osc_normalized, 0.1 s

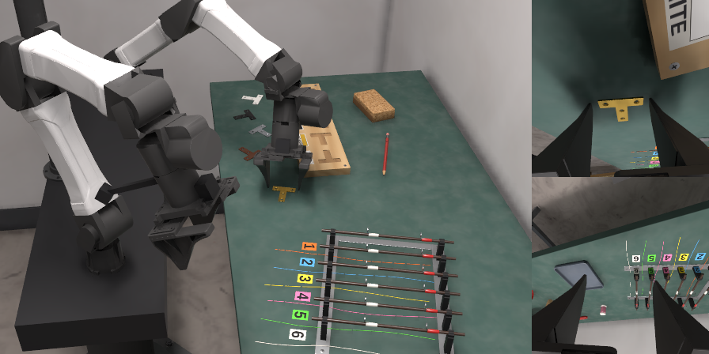R 216 -435 201, 38 -18 -91, 43 90 0, 75. L 419 -50 14, -11 -40 -91, 96 -26 0, 64. Camera 234 -1225 918, 10 80 -60, 99 -12 0

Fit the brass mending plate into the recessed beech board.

[0.000, 0.000, 0.000, 0.000, 0.000, 0.000, -1.00, 0.000, 0.000, 0.000, 0.000, 0.000, 0.000, -0.18]
